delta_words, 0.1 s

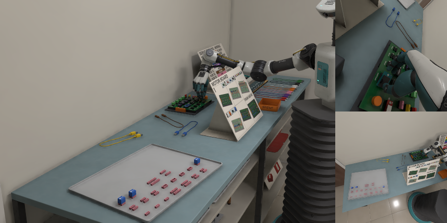R 204 657 2280, 0 100 0, -47 0 -88, 31, tips 15 23 124, 24 70 125, 6 70 126, -10 40 66, -22 39 60. Base. Camera 722, 0 31 95, 100 0 0

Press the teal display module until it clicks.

R down 2 away 1 close 15t500509500i500495500m500494500r500500500l500500500 B500500500
